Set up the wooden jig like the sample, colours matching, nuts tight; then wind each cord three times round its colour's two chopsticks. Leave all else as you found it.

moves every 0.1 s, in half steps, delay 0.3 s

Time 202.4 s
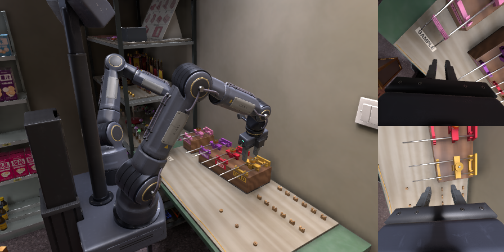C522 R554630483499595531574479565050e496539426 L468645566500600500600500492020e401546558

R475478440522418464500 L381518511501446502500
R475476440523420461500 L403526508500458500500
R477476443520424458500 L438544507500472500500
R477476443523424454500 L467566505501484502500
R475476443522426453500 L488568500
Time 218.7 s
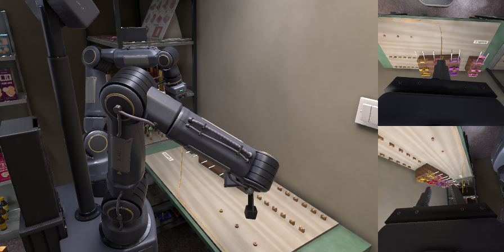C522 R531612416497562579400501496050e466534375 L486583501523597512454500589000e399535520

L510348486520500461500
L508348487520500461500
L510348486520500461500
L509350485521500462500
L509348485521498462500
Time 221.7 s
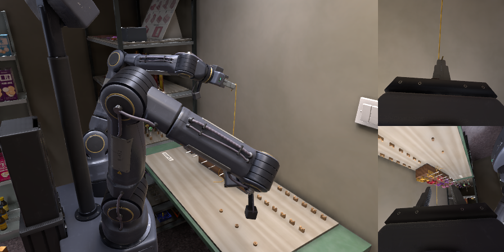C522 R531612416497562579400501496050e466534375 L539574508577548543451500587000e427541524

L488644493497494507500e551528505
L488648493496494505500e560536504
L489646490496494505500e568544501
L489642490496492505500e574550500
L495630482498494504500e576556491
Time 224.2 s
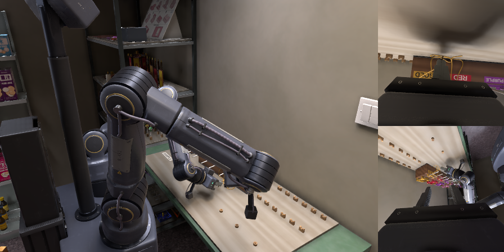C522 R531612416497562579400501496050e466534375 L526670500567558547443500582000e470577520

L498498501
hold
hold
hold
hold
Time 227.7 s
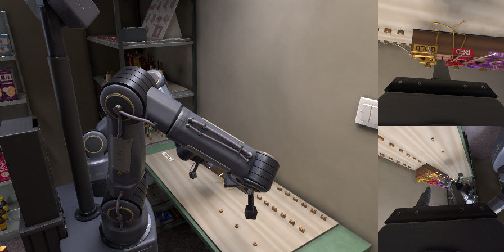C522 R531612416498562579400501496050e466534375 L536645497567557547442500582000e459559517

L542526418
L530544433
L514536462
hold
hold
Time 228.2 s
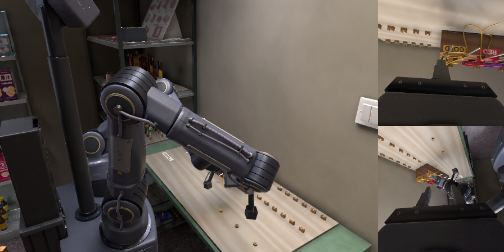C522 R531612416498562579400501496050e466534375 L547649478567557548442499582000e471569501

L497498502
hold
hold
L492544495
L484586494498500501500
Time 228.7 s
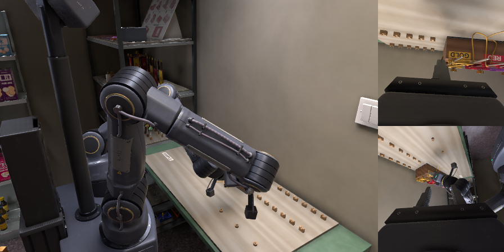C522 R531612416497562579400501496050e466534375 L548651476567557548442500582000e472571500

L475598502
L468574521
L452546548e501514535
L439520575
L433502591
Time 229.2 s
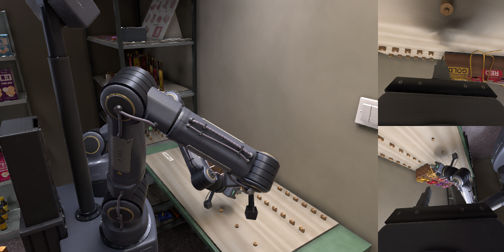C522 R531612416497562579400501496050e466534375 L544668477567558547442500582000e477579498

L430500594
L432500590
L431498592
L433500591
L438500584
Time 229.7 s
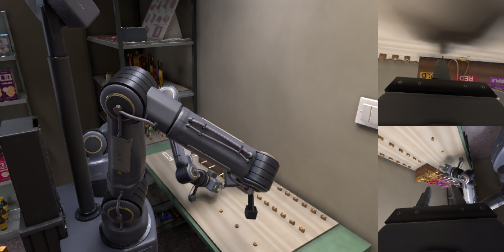C522 R531612416497562579400501496050e466534375 L526671500567558547443500582000e470574514

L452500565
L472498535
L501498497
L526498464
L548496435
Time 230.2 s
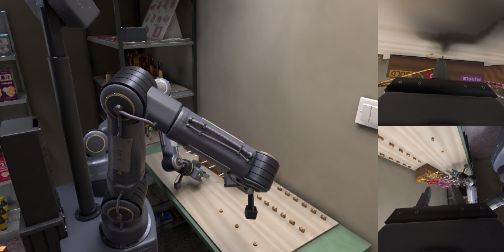C522 R531612416497562579400501496050e466534375 L514671516567558547443500582000e462570527

L555488423
L549462439
L539436468
L529412498
L529406515498500501500
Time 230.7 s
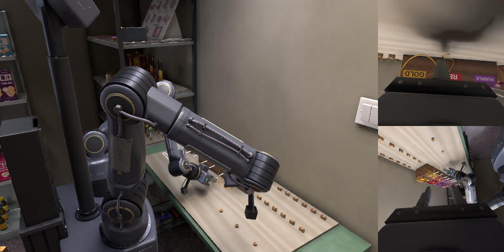C522 R531612416497562579400501496050e466534375 L526666501567558547442500582000e467571517

L540426531493500507500
L557458544490500514500
L567488552488500518500
L573500553486500519500
L570506552484500520500
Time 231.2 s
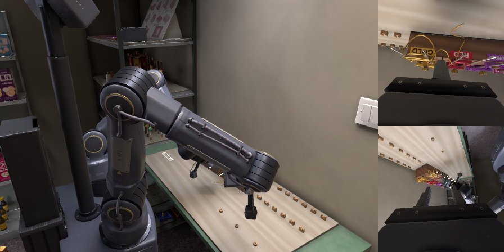C522 R531612416497562579400501496050e466534375 L536650506563563545442500582000e457560520

L565506548486502519500
L553506542488502515500
L535504528492502510500
L516500513
L502498503501500502500
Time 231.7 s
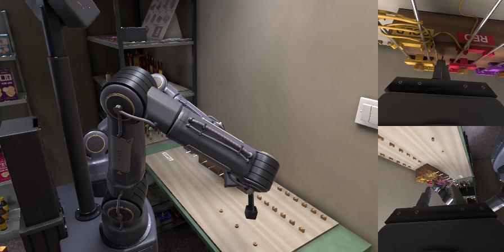C522 R531612416498562579400501496050e466534375 L553651519552577536442501581000e460567526

hold
hold
hold
hold
hold
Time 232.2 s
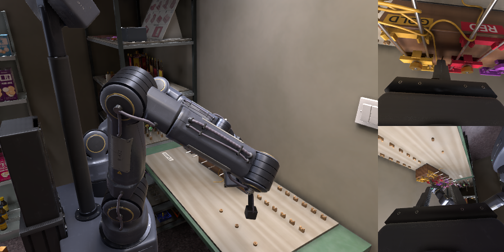C522 R531612416497562579400501496050e466534375 L556651520550579535442500582000e461569526

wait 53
L498498501499500498510
hold
L497498502500500500500
hold
hold
hold
hold
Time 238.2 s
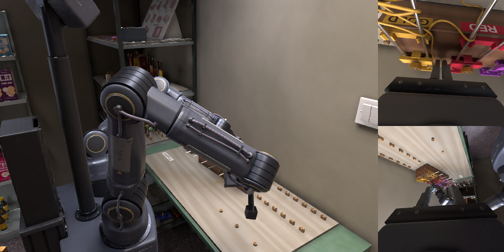C522 R531612416497562579400501496050e466534375 L556651521550579535442500582010e461569526

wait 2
L497490499
L493478497498500501500
L490454495496500505500
L486430493495500508520
L482420490499508510500e476474506
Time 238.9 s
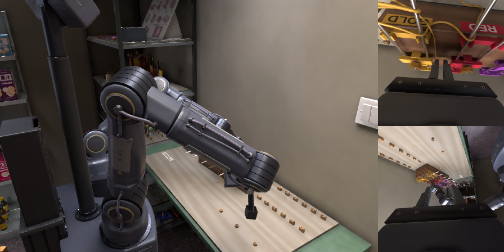C522 R531612416497562579400501496050e466534375 L555649520550579535442500582010e461568526

L475426488506518513500e474476507
L467454486517534515500
L461478480531552518500
L455496479540566521500
L450502478546574523500
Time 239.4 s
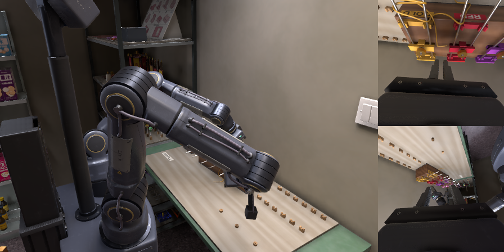C522 R531612416497562579400501496050e466534375 L551634518546583532450495586013e454562528

L448506479549578523500
L447506477550578525500e473482506
L448506479550576525500e476484504
L448506479552576526500e477482501
L447506477555576526500
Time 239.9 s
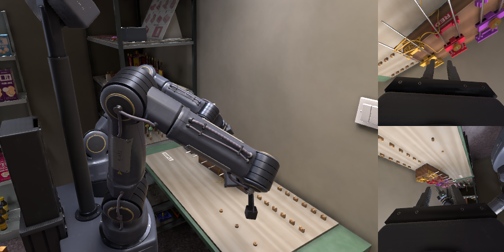C522 R531612416497562579400501496050e466534375 L540634512551580533511456589030e447555528

L448506474555574526500
L449506476555574526500
L449506476555572526500
L447506477558572527500
L447504477560570526500
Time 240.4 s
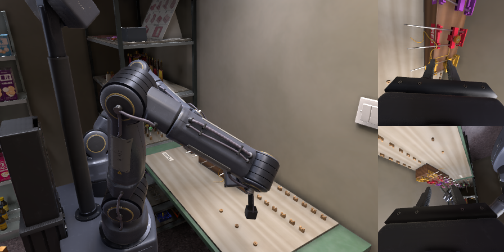C522 R531612416497562579400501496050e466534375 L527635506556576535568435533030e441550527

L447504477560568526500
L447506477559568528500e491488487
L450508478559564528500
L454512480557560525500
L462532486550550518500
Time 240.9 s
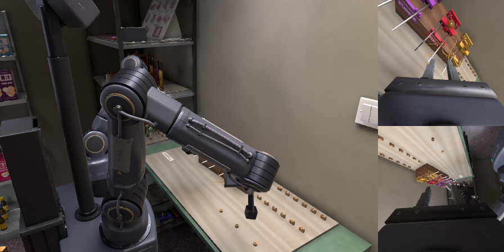C522 R531612416497562579400501496050e466534375 L514637500561571536578457454030e437545523

L472556494540536510500
L484588505526520500500
L495610510516508492500
L505610516510502489500e612606496
L515596519505500490500
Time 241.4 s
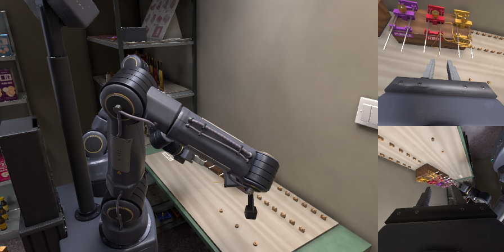C522 R531612416498562579400501496050e466534375 L505649497567564539551499414030e447549518

L530570528503500491500
L545540533
L555522536
L557512537
L555508536
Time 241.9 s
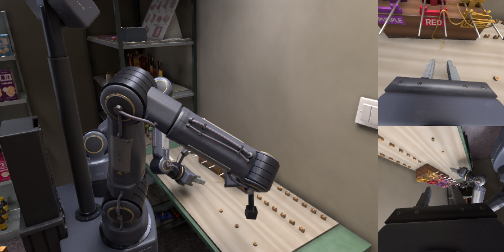C522 R531612416497562579400501496050e466534375 L510670502571556542550500414030e466571519

L551508531
L540510524
L521514515
L507512507
L501508502
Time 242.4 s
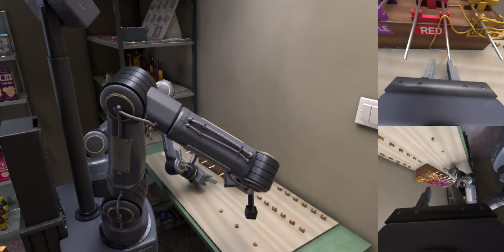C522 R531612416497562579400501496050e466534375 L525674511571556542550500414030e466573522

hold
hold
hold
L496504501498500501470
hold
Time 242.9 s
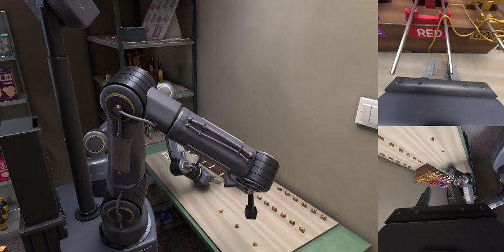C522 R531612416497562579400501496050e466534375 L526675512572556542550500414030e467575522

hold
hold
hold
hold
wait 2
L494502499
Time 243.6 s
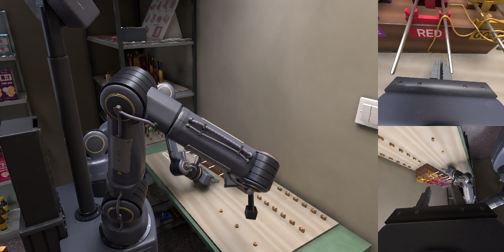C522 R531612416497562579400501496050e466534375 L526675512572556542550500414000e467575522

L487496494
L473490489
L453486483e493488500
L438484478e493488500
L431486475e497492495
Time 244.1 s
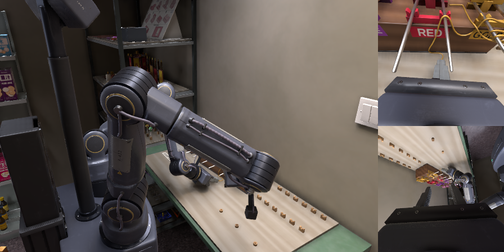C522 R531612416497562579400501496050e466534375 L524675511571556541550500414000e466574522

L434484476e499490491
L435478478e495484489
L446464483e485470491
L467440490e462446496
L484420498e439426502
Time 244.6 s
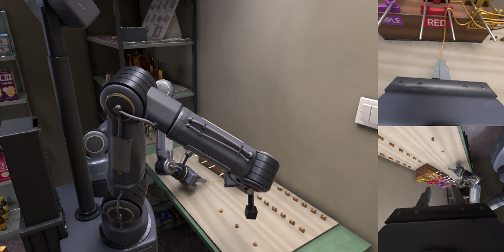C522 R531612416497562579400501496050e466534375 L508670505571556541550500414000e465570521

L495410503e423418503
L498408504e415420501
L501408504e408426498
L502408503e405436497
L503406505
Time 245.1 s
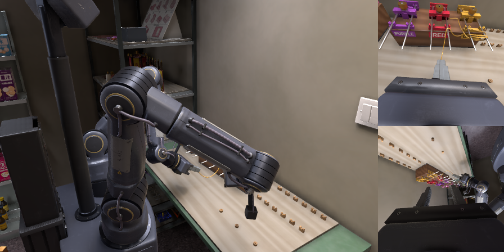C522 R531611416497562579400501496050e466534375 L504649504571556541550500414000e449552521

L506410506
L506410506
L506408506
L506406506
L510416501
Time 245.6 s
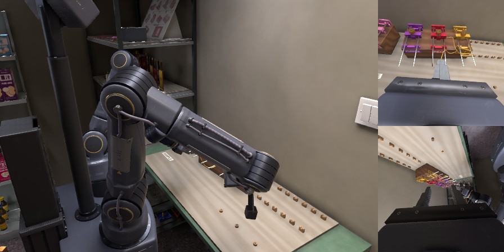C522 R531612416497562579400501496050e466534375 L506625505571557541550500414000e425538519

L517428486
L525450472
L530472459
L531490456
L524498460
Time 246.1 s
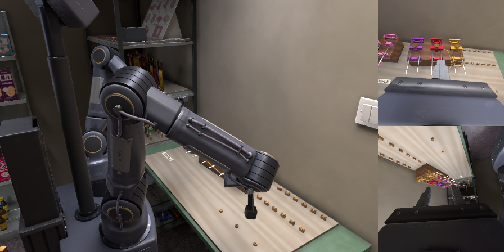C522 R531612416497562579400501496050e466534375 L509608503571557541550499414000e413534517

L516500473
hold
hold
hold
hold
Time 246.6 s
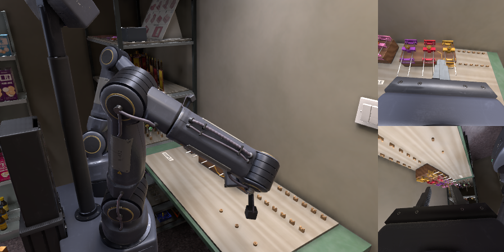C522 R531612416497562579400501496050e466534375 L515607495571557541550500414000e422536515

hold
hold
L498498501
hold
hold
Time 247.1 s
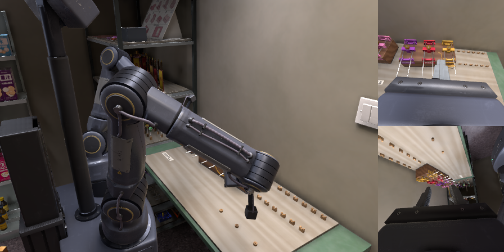C522 R531612416497562579400501496050e466534375 L515608495571556541550500414000e422536515

hold
hold
hold
hold
hold
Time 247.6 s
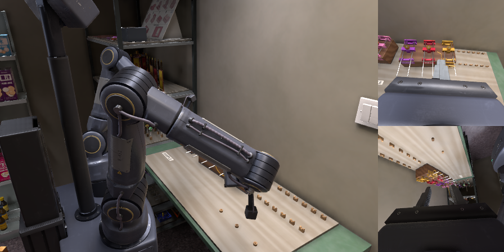C522 R531612416497562579400501496050e466534375 L516607495571556541550500414000e422536515

hold
hold
hold
hold
hold
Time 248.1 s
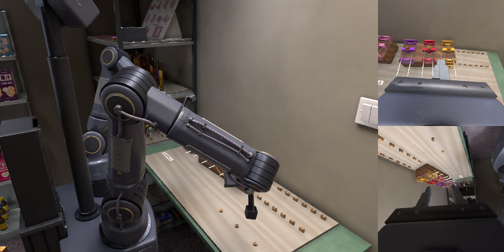C522 R531612416497562579400501496050e466534375 L516607495571556541550500414000e422536515

hold
hold
hold
hold
L496510501
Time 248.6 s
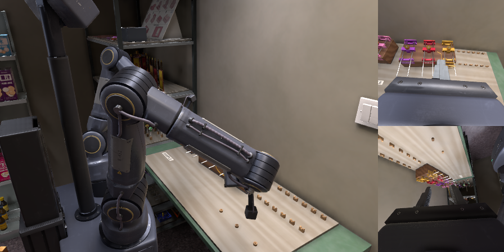C522 R531612416497562579400501496050e466534375 L516607495571556541550500414000e422536515

L494526499
L494550494
L493570490
L492586491502500499500
L492594491e579534494
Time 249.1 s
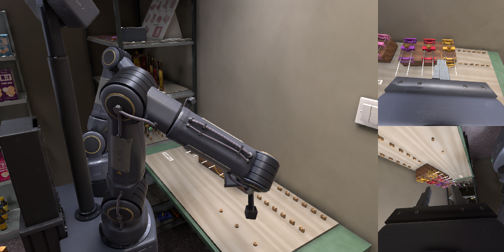C522 R531612416497562579400501496050e466534375 L515613494571556541550500414000e425537514

L491594489
L491596489
L491598489
L492592491
L493590493
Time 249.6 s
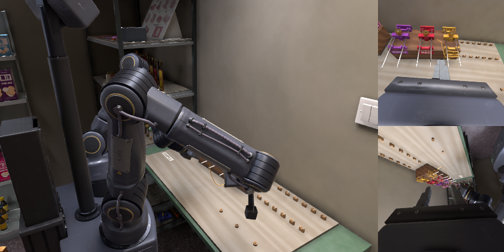C522 R531612416498562579400501496050e466534375 L514639491572556542550500414000e445545512

L495586496
L496582498e564570489
L496578498
L497564499
L497552499
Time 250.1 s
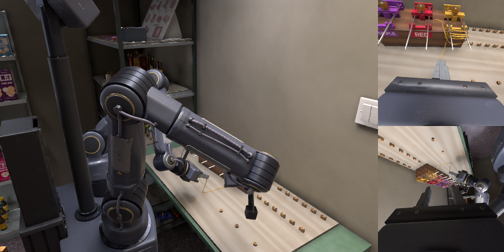C522 R531612416498562579400501496050e466534375 L513660490572556542550500414000e464561507

L497538499
L496528501
L497516502
hold
hold
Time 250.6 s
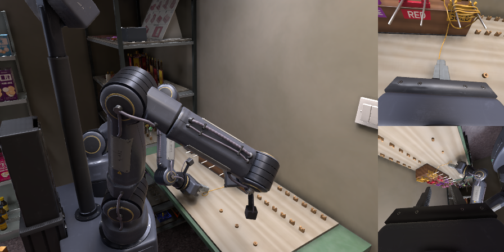C522 R531612416497562579400501496050e466534375 L513673490572556542550500414000e472573504

L497498499
hold
hold
hold
L499498498
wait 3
L497498502500500500510
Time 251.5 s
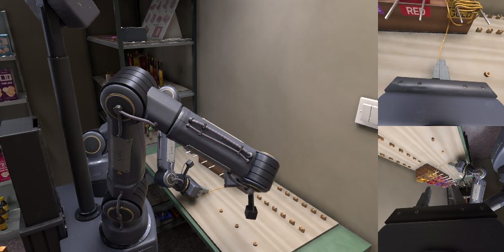C522 R531612416497562579400501496050e466534375 L513674489572556542550500414000e473573504

hold
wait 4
L498496501
L497486499
L494474499496498501510
L486460500484490501500
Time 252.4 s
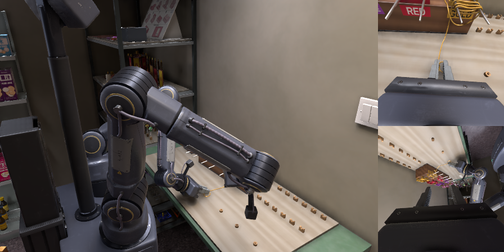C522 R531612416497562579400501496050e466534375 L513674490572556542550500414010e473573504

L474454500468478502500
L458452498450464504500
L447454496438454504500e427446574
L440452496433444508500e417448573
L437450495433438510500e408448567
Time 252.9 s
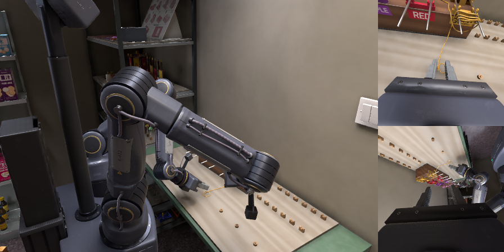C522 R531612416497562579400501496050e466534375 L508664489565566539562484424020e463563512

L437448495438434514500
L435448495442430517500
L436448494448428519500
L436446494450424523500
L436444494454420525500e425478525
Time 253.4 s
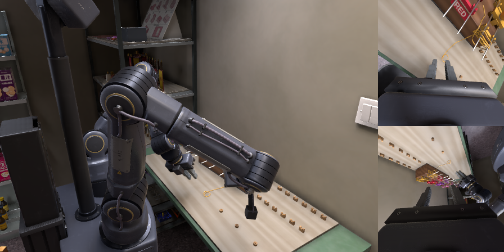C522 R531612416497562579400501496050e466534375 L494653488543587526590463476020e441550527

L437446495463422527500e435484518
L443454494470432527500
L453460495478442524500
L469472496486460519500
L479482497492476513500
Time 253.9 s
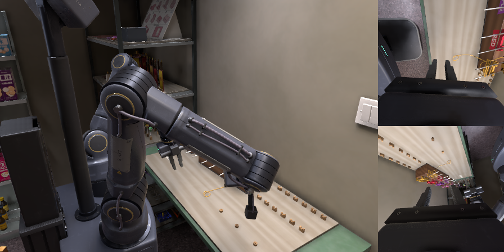C522 R531612416497562579400501496050e466534375 L479639487513599508586485549020e422544531

L488492500497490507500
L494496502499496503500
L497500499
hold
hold
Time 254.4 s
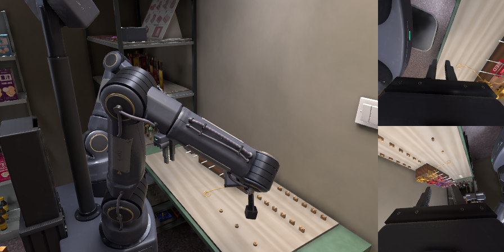C522 R531612416497562579400501496050e466534375 L473634486500600500571500570020e418543531

B501506504
B501516512
B502528522
B502540532
B503549539
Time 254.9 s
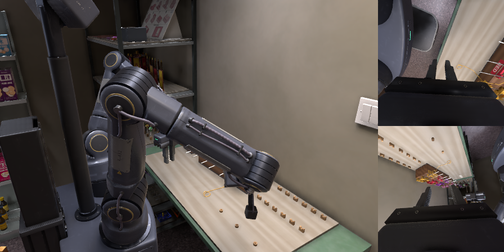C522 R530612419496562579400501495050e466534378 L472634488499600500570500571020e417543533

B503558545
B503564550
B503569554
B503569555
B502571556
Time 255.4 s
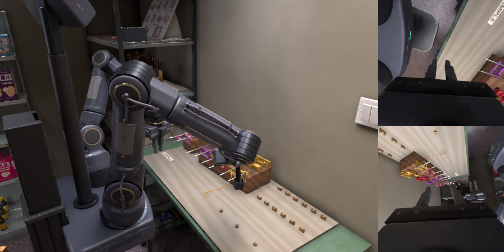C522 R519612459485562577402501481050e461534409 L451634519499600500560500580020e390543556

B502567554
B503562549
B503555544
B503549538
B502540532
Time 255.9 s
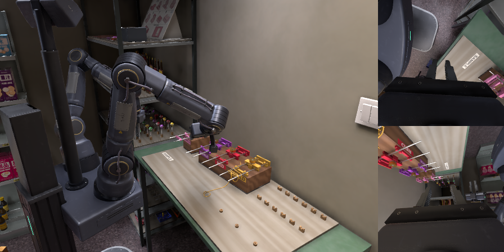C522 R497611505472562573407501464050e448534449 L420634553500600500545501589020e351543580

B502528522
B501516513
hold
hold
hold
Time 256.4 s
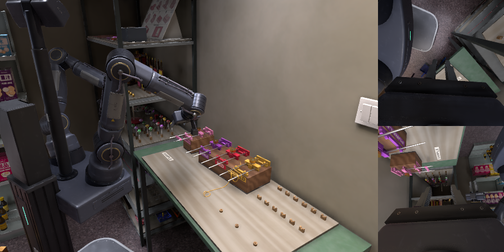C522 R479611533464562570411501454050e438534469 L397634572500600499534501594020e328543589

hold
hold
L497512502498500497500
L499528506497500492500
L496554512496500486500
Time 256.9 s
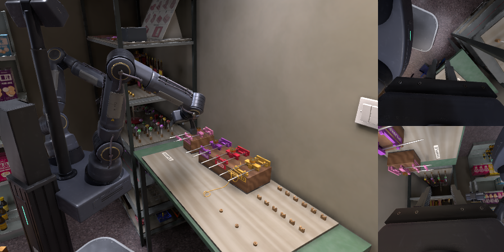C522 R480612533464562570412501453050e438534469 L397634572500600500534500594020e329543589

L496578519493500478500
L496604527491500472500
L498618530489500469500
L496628531489500464500e512560566
L495624529489500464500e520564563
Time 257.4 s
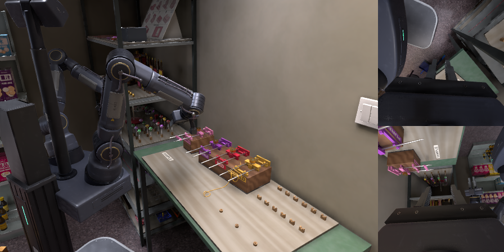C522 R480612533464562570412501453050e438534469 L397648575511599495534501594020e327547595

L494596520491500472500e528550544
L495570515494500480500e528540532
L496554512495500484500e503554541
L496552512494500487500e465584556
L496562519495500484500e429622568
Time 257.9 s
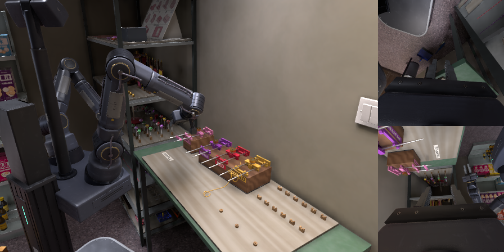C522 R479612533464562570412501453050e438534469 L396677582537592486534500594020e333560608

L495588532495500477500e402662566
L492604546493500474500
L486606555492498477500
L483588561496500483500
L480578565498500489500
